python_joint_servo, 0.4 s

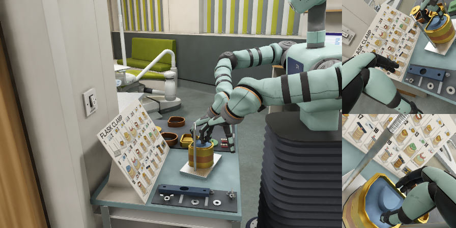R joints 98 8 -94 79 91 -102 151, 481 95 890, -1 -1 -100, 93 -37 -1, 52, tips 13 7 105, 18 72 106, 3 72 105. L joints 34 107 -37 109 136 -50 -19, 438 400 1019, 0 0 -100, -77 64 0, 81, tips 13 10 103, 18 -89 104, 3 -90 105. Torso joints 257. Base. Camera 500 1138 1396, 10 -93 -35, -100 -9 -4
right.servo_j([1.704, 0.136, -1.648, 1.371, 1.583, -1.787, 2.633])
right.gripper.move(0.052)
right.move_thumb(0.013, 0.007, 0.105)
right.move_index(0.018, 0.072, 0.106)
right.move_middle(0.003, 0.072, 0.105)
left.servo_j([0.598, 1.868, -0.642, 1.896, 2.375, -0.870, -0.338])
left.gripper.move(0.081)
left.move_thumb(0.013, 0.010, 0.103)
left.move_index(0.018, -0.089, 0.104)
left.move_middle(0.003, -0.090, 0.105)
torso.move(0.257)
base.move(0.000, 0.000, 0.000)

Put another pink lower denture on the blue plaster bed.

right.servo_j([1.827, 0.338, -1.554, 1.625, 1.674, -1.831, 2.540])
right.gripper.move(0.077)
right.move_thumb(0.013, -0.006, 0.105)
right.move_index(0.018, 0.083, 0.106)
right.move_middle(0.003, 0.084, 0.105)
left.servo_j([0.599, 1.868, -0.642, 1.897, 2.374, -0.870, -0.336])
